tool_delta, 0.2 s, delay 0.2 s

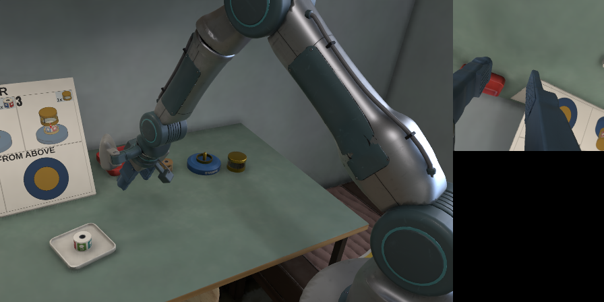R -183 648 933, -40 84 36, -66 1 -75, 52. Base. Camera 1553, 5 50 87, 99 -11 0

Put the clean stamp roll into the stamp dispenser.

R533607479489501484500 B500500500
